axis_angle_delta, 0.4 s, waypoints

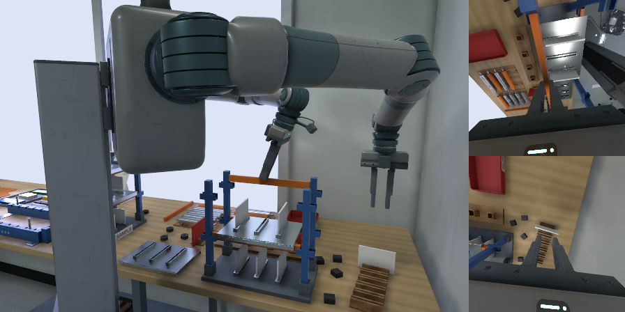R 725 -16 1028, 0 1 -100, 72 -70 -1, 29. L 409 160 1113, -24 25 -94, -70 -71 -1, 12. Base. Camera -71 -712 1342, 39 91 -17, 92 -40 0

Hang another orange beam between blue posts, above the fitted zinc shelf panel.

right position: 0.0 0.0 0.0
left position: 0.4 0.4 -0.7; gripper: 0.0
base: 0.0 0.0 0.0
